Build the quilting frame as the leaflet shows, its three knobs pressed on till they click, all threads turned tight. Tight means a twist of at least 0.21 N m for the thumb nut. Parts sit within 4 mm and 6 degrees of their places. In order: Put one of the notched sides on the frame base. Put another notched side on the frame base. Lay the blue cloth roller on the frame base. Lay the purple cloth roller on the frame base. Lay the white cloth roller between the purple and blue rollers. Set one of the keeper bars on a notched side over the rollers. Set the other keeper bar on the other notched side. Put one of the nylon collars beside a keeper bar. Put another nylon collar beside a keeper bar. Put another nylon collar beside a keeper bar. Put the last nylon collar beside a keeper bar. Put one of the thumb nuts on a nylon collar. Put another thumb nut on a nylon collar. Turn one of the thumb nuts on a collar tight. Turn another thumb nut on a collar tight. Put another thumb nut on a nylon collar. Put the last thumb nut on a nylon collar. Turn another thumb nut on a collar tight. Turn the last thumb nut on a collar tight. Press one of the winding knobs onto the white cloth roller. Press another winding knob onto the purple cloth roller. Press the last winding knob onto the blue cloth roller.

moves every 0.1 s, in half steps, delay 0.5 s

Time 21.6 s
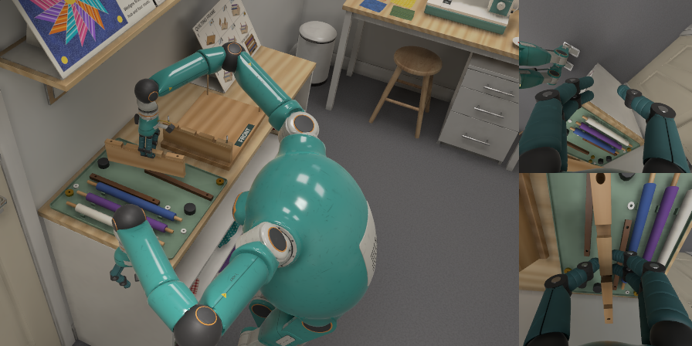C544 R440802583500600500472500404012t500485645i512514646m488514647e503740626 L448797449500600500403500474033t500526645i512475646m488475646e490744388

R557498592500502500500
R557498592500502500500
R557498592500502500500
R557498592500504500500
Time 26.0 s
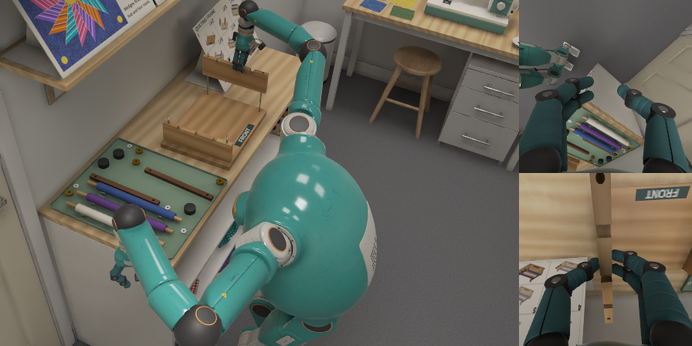C544 R510801698495600501461499408012t500485645i512514646m488514647e567750647 L448797449500600500403500474033t500526645i512475646m488475646e490745388

R500562500
R500564500
R500564500
R500560500
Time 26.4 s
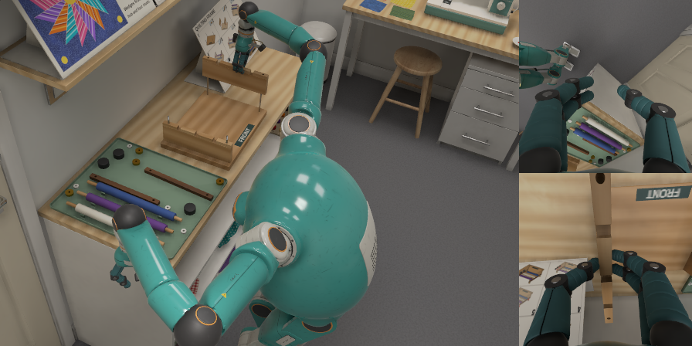C544 R510802698495600501461499408012t500485645i512514646m488514647e567750647 L448796449500600500403500474033t500526645i512475646m488475646e490745388

R500546500
R500530500
R500514500
hold
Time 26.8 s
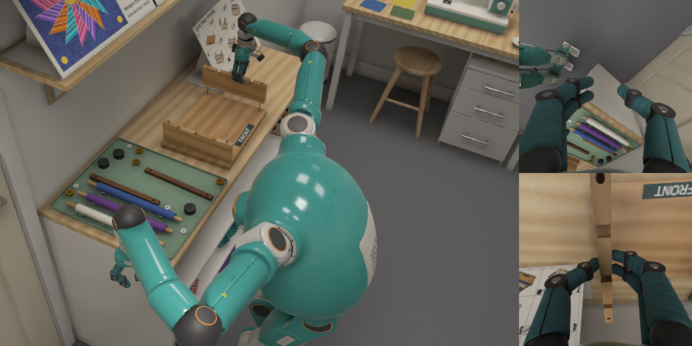C544 R510816698496600500461499408012t500485645i512514646m488514647e567751647 L448797449500600500403500474033t500526645i512475646m488475646e490745388

hold
hold
Rt500512495i500490496m500489496
Rt500499500i500499500m500499500
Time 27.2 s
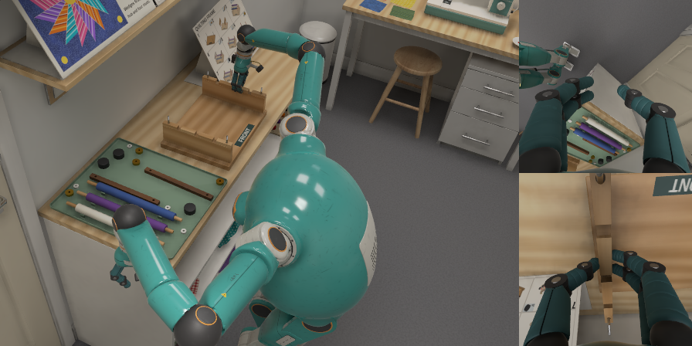C544 R510825698495600501461499408012t500485645i512514646m488514647e566751648 L448796449500600500403500474033t500526645i512475646m488475646e490745388

R500500500t500498500i500501500m500501500
R500498500t500498500i500503500m500503500
Rt500497500i500504500m500504500
R500494500t500495500i500506500m500507500
R497474495t500495500m500505500
R489456488498502501500t500497500
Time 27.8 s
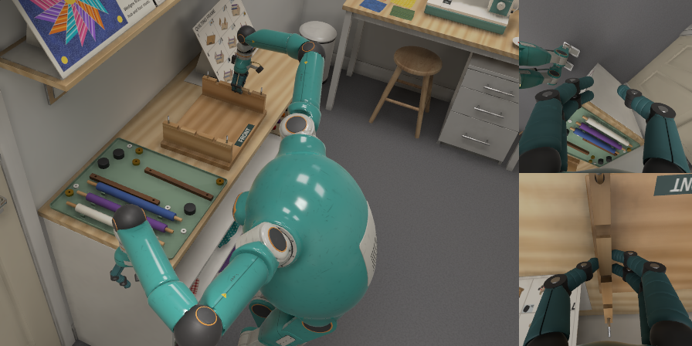C544 R510825698495600501461499408015t500483645i512515647m488515647e566751647 L448797449500600500403500474033t500526645i512475646m488475646e490745388

R470462462497502499500
R447478435497500499500
R435490421496500501500
R434494416496500501500
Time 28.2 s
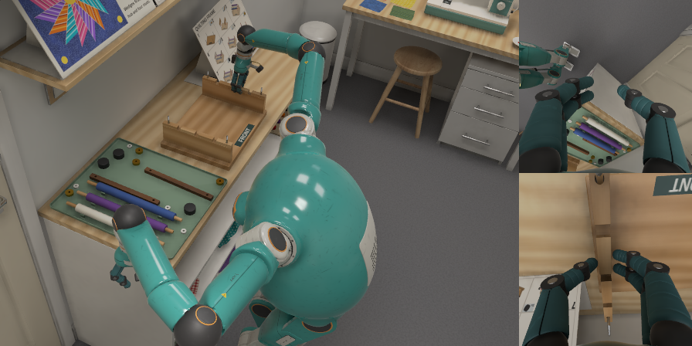C544 R510822697495600501461499408025t500478645i512520647m488521647e566751647 L448797449500600500403500474033t500526645i512475646m488475646e490745388

R434496416496500501500
R436498418496500501500
R433498417496500501500
R434498419496500501500
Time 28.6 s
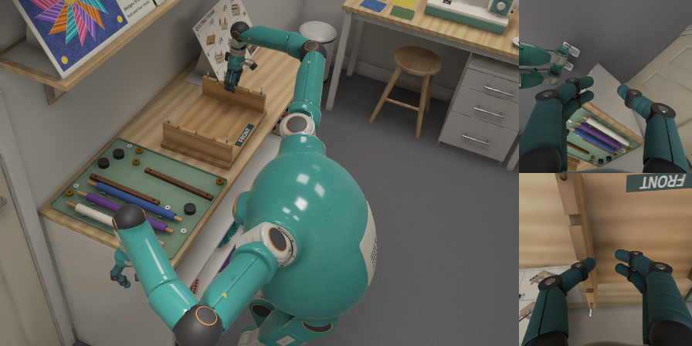C544 R500817685495600499461497408027t500477645i512522647m488522647e566750647 L448797449500600500403500474033t500526645i512475646m488475646e490745388

R436498418494500502500e452496501
R436498418
R433496417496500501500
R436498418496502501500
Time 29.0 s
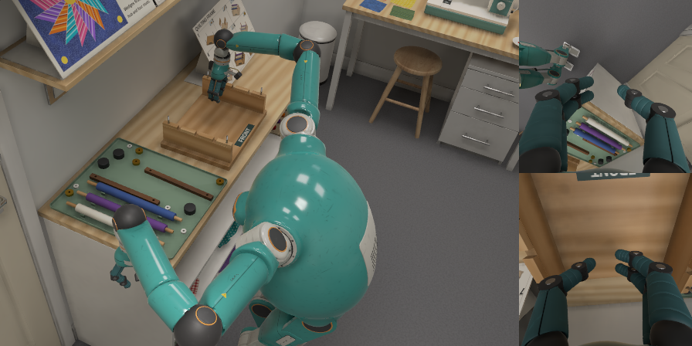C544 R484816665494600496460494408027t500477645i512522647m488522647e560751648 L448797449500600500403500474033t500526645i512475646m488475646e490745388

R433498417496502501500
R433496417494500502500
R436498418
R434498419497500502500
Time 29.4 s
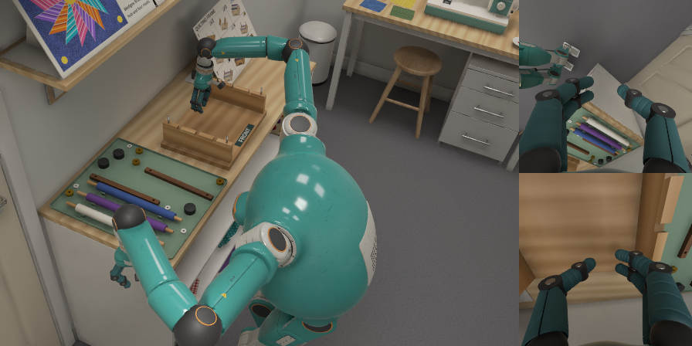C544 R471816649494600493460491409027t500477645i512522647m488522647e548750648 L448796449500600500403500474033t500526645i512475646m488475646e490745388

R433498417497500502500
R433498417496500501500
R436496418496502501500e428494468
R436498418497502502500
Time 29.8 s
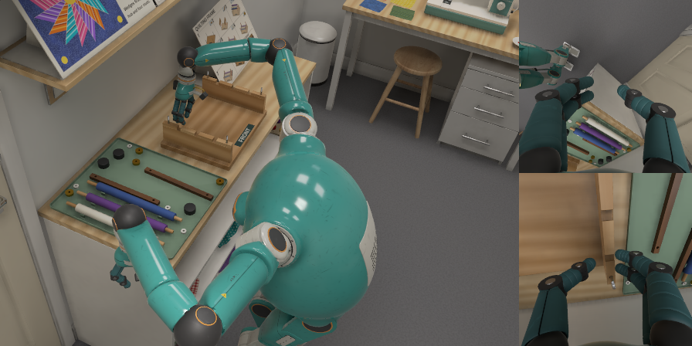C544 R457815631494599490460488409027t500477645i512522647m488522647e534750646 L448796449500600500403500474033t500526645i512475646m488475646e490745388

R436498418497500502500
R436500418496500501500
R433496417495500503500
R434502419495500503500
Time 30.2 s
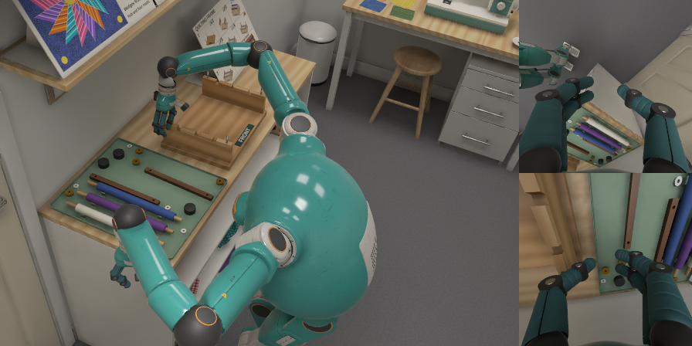C544 R443815613493599487459485410027t500477645i512522647m488522647e518750640 L448796449500600500403500474033t500526645i512475646m488475646e490745388

R440522425
R447546435498500501500
R465574458498500501500
R483588482
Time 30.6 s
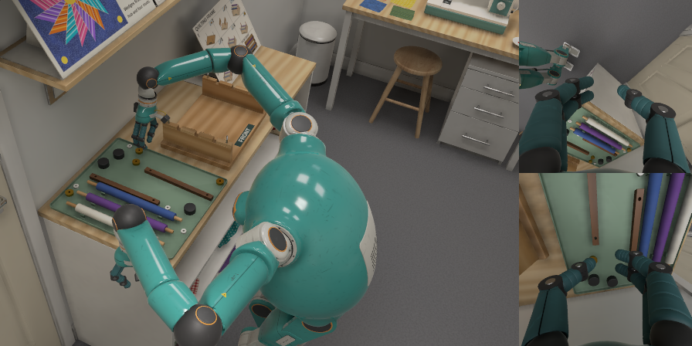C544 R428814595492598484459482410027t500477645i512522647m488522647e502751630 L448797449500600500403500474033t500526645i512475646m488475646e490744388

R495578496
R500556500
R502530499
hold
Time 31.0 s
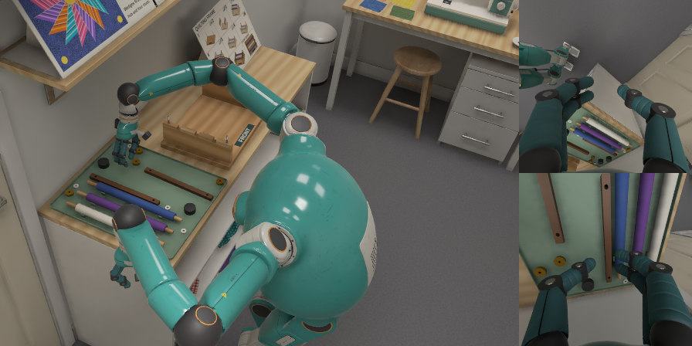C544 R417824581492598482459480411027t500477645i512522647m488522647e490757620 L448797449500600500403500474033t500526645i512475646m488475646e490744388

hold
hold
R499510503
R501522502498502501500
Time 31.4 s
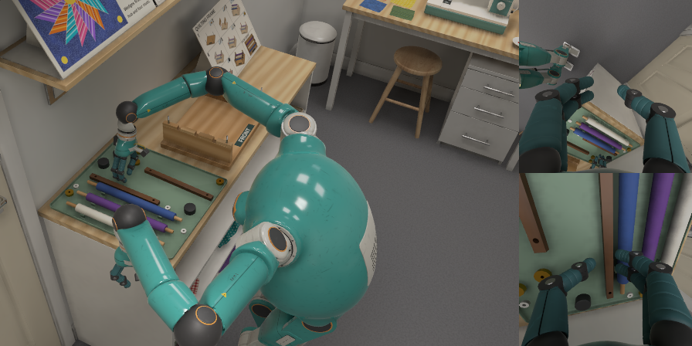C544 R417837580492598482459480411027t500477645i512522647m488522647e489764619 L448796449500600500403500474033t500526645i512475646m488475646e490744388

R500528500
R500524500
R500522500
R500522500
R502518503
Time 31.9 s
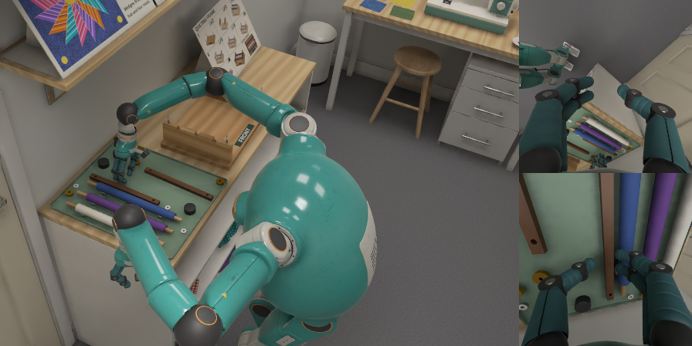C544 R417838580491598482459480411027t500477645i512522647m488522647e489765619 L448796449500600500403500474033t500526645i512475646m488475646e490744388

R503510508e501498502
R507504517
R513504527
R516504530499500498500
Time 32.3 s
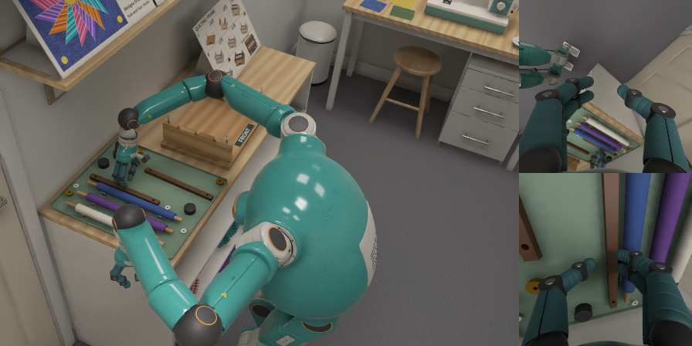C544 R417843580491598481459479411027t500477645i512522647m488522647e488767619 L448797449500600500403500474033t500526645i512475646m488475646e490744388

R514502529m500499499
R509498521
R504490509m500498499
R501474502
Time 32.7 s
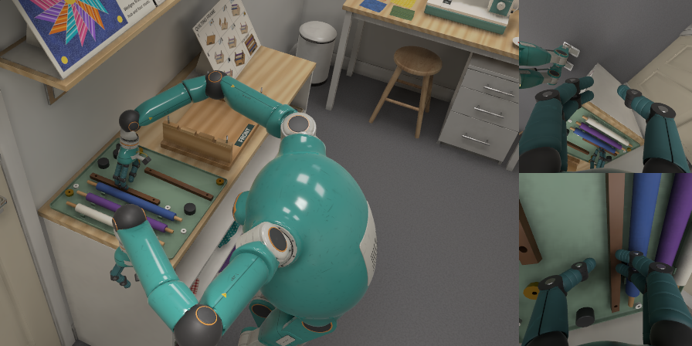C544 R418845583490598481459479411028t500477645i512522647m488523647e490767621 L448797449500600500403500474033t500526645i512475646m488475646e490744388

R499462498m500500501
R499474498
R500492500
hold
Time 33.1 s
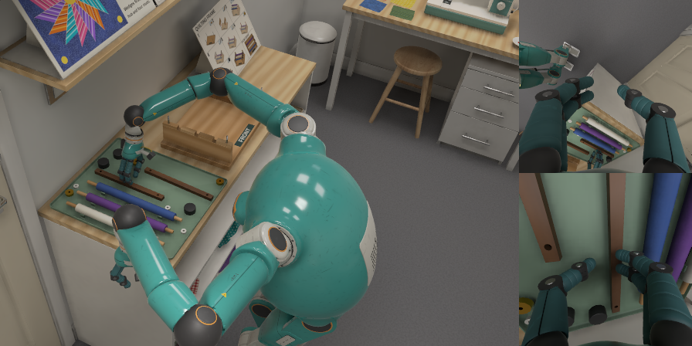C544 R420845588491598480459479412028t500477645i512522647m488522646e492766624 L448797449500600500403500474033t500526645i512475646m488475646e490744388

R500500500
R502500499500496500500t500496500i500504500m500504499
R501500494502482499500t500495500i500505500m500505499
R501498490504466499500m500505500
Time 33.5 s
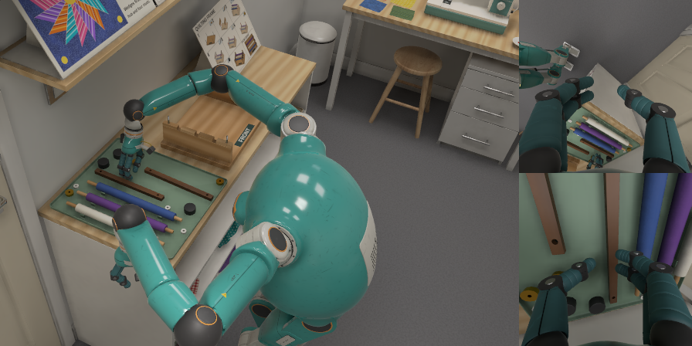C544 R420839588491598481459479411028t500477645i512522647m488522647e493764624 L448797449500600500403500474033t500526645i512475646m488475646e490744388

R502498484506450498500m500503500
R502496482509438499500
R503496479507432500500
R504496481507430500500
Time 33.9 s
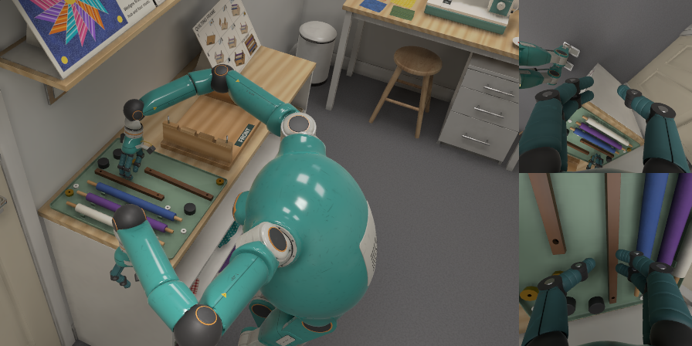C544 R420839587492598481464479409033t500475645i512524647m488524646e492764624 L448796449500600500403500474033t500526645i512475646m488475646e490744388

R504498481508430502500
R503496479509432503500
R504496481507432503500
R504498481507430503500
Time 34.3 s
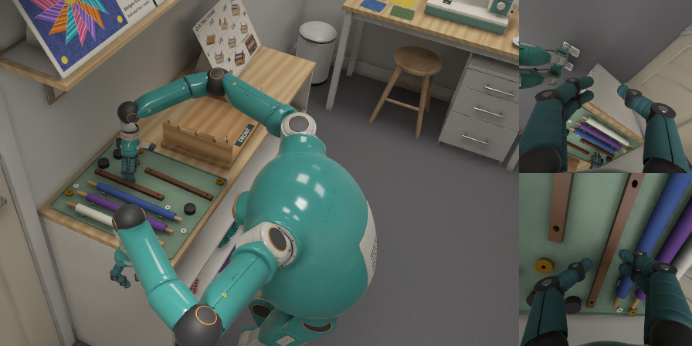C544 R421838584501599484506484401037t500472645i512527647m488527646e488765619 L448797449500600500403500474033t500526645i512475646m488475646e490744388

R504498481506430506500
R506496479504430507500
R507496481504432507500e497488495
R506498479504432507500
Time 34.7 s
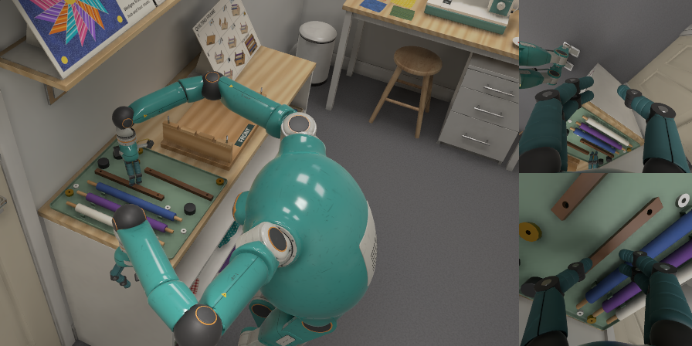C544 R422838579505600492555490417037t500472645i512527647m488527646e485765615 L448796449500600500403500474033t500526645i512475646m488475646e490744388

R504498481503432508500
R505496482500432507500
R505496482500432507500
R505498482500432507500
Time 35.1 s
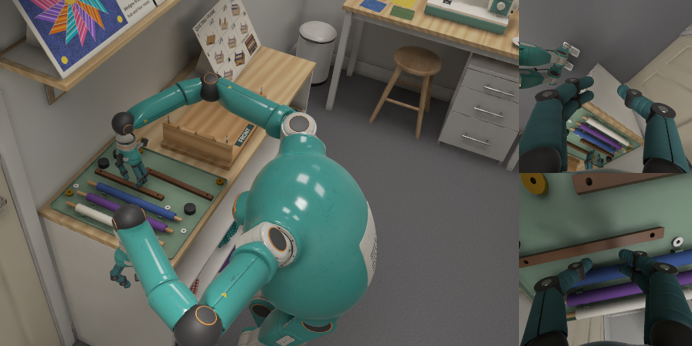C544 R423837575503600498589496455037t500472645i512527647m488527646e484764613 L448797449500600500403500474033t500526645i512475646m488475646e490744388

R507498481498430508500
R507498481497430507500
R504496481497432507500
R503496483496432505500
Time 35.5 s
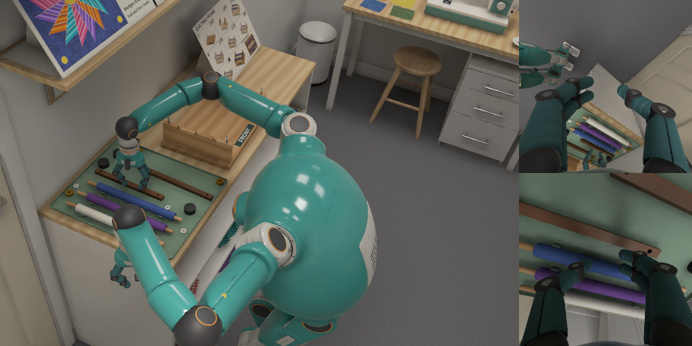C544 R424836571498600500600502506037t500472645i512527647m488527646e485763613 L448796449500600500403500474033t500526645i512475646m488475646e490745388

R503496483494432506500
R503498483493434504500
R504500485495446503500e501502502
R502498489497462502500
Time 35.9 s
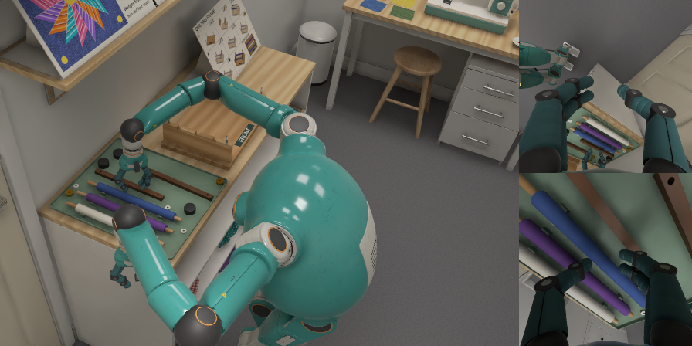C544 R425836567493600496584508554037t500472645i512527647m488527646e486764615 L448796449500600500403500474033t500526645i512475646m488475646e490745388

R501498494498480501500
hold
hold
hold
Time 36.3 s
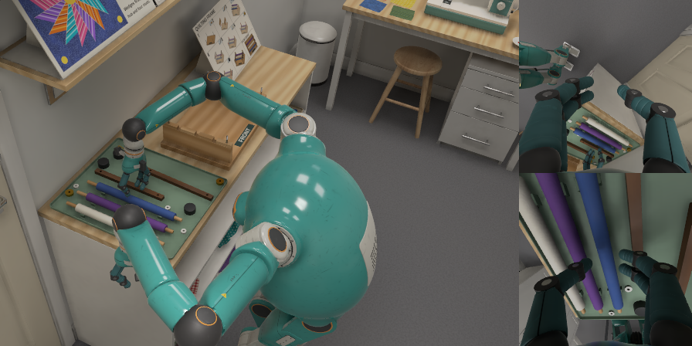C544 R426835563494599489549513586037t500472645i512527647m488527646e486766616 L448796449500600500403500474033t500526645i512475646m488475646e490745388

R500516500
R500534500
R500540500
R498534501
R498530501
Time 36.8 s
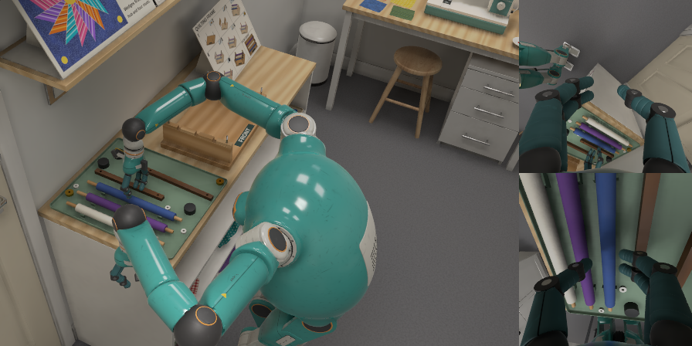C544 R426835563494599488541514590037t500472645i512527647m488527646e486766616 L448797449500600500403500474033t500526645i512475646m488475646e490745388

R501528502
R500516500
R500506500
hold
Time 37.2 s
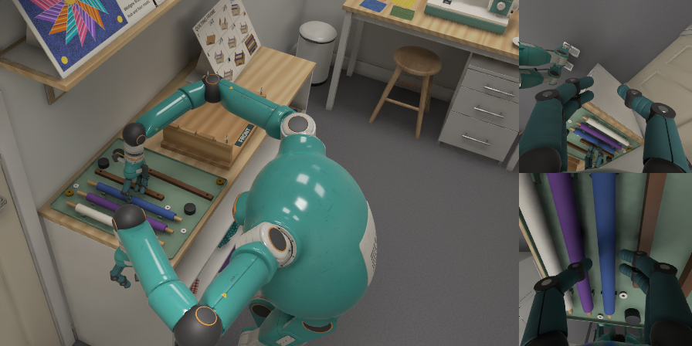C544 R426841563494599488541514590037t500472645i512527647m488527646e486770616 L448797449500600500403500474033t500526645i512475646m488475646e490745388

hold
Rt500504500i500496500m500496500
Rt500505500i500495500m500495500
Ri500495500
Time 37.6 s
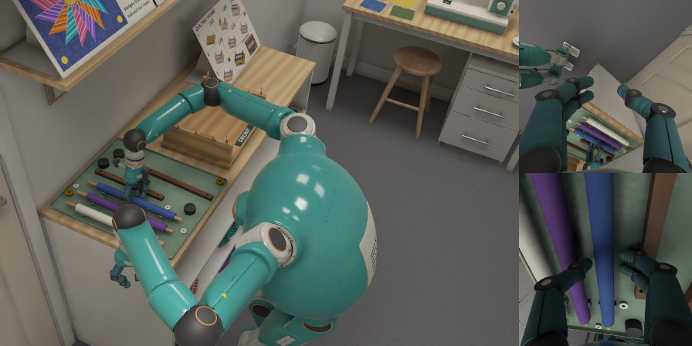C544 R426846563494599488541514590037t500472645i512527647m488527646e485772616 L448796449500600500403500474033t500526645i512475646m488475646e490745388

Rt500505500i500495500m500495500
Rt500505500i500495500m500495500
Rt500499500i500495500m500495500
Rt500499500i500495500m500495500
R500500500t500506498i500496499m500497499
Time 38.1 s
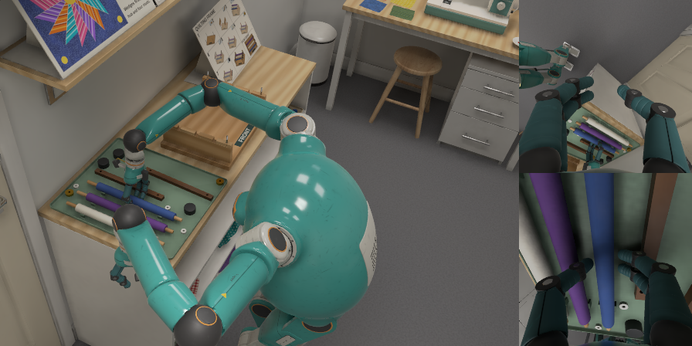C544 R426846563494599488541514590031t500476645i512524647m488524646e486772616 L448797449500600500403500474033t500526645i512475646m488475646e490745388

Rt500518494i500491497m500491497
Rt500527489i500485494m500485494
R500496500t500527488i500482492m500482493
R500474500t500526488i500480491m500481492
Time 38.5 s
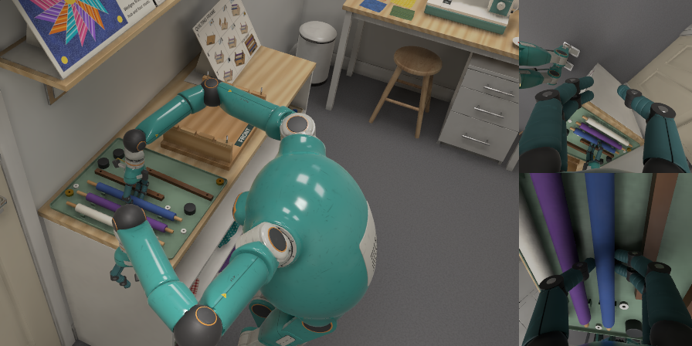C544 R426846563494599488541514590026t500477646i512519647m488520647e486772616 L448797449500600500403500474033t500526645i512475646m488475646e490745388

R500446500
R500420500i500480492
R503402501
R506394506499502498500
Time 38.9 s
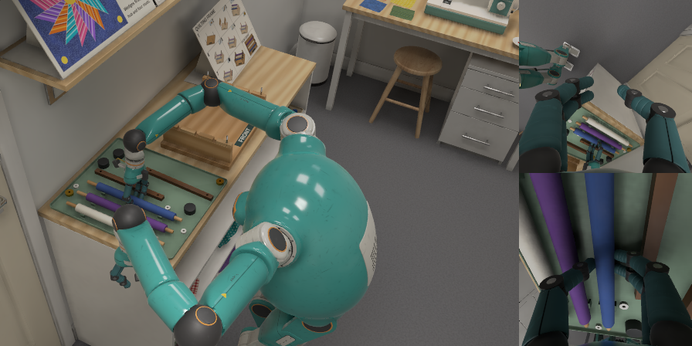C544 R426846563494599488541514590022t500480645i512519647m488519647e485772616 L448797449500600500403500474033t500526645i512475646m488475646e490745388

R512398511499506498500
R523408528502514499500e529446522
R536418543502520499500e542448534
R552442559502528499500
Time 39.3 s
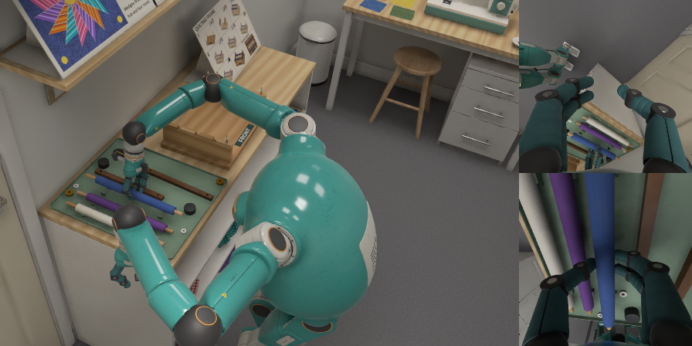C544 R426833563494599488542514590021t500480645i512518646m488518646e487764617 L448796449500600500403500474033t500526645i512475646m488475646e490745388

R561466570503532498500
R566488576502536496500
R564502578502536496500
R564510578502536496500
